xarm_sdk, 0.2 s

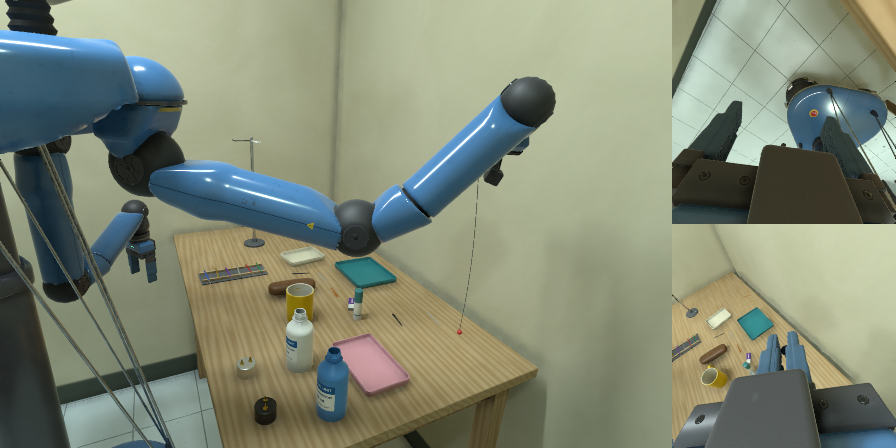R 553 -633 524, 78 42 -47, 47 -88 0, 10. L 338 351 24, 0 0 -100, 0 -100 0, 94. Base. Camera -264 -825 631, 79 52 -32, 56 -82 4
right.set_servo_cartesian([553.3, -633.2, 524.3, -180.0, -61.8, 28.1])
right.set_gripper_position(93)
left.set_servo_cartesian([338.3, 351.3, 23.7, -179.9, 0.0, 0.0])
left.set_gripper_position(850)
base.move(0.0, 0.0, 0.0)

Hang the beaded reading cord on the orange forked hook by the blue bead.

right.set_servo_cartesian([558.5, -594.1, 555.7, -179.7, -62.7, 27.9])
right.set_gripper_position(0)
left.set_servo_cartesian([338.6, 351.5, 23.5, -180.0, 0.0, 0.0])
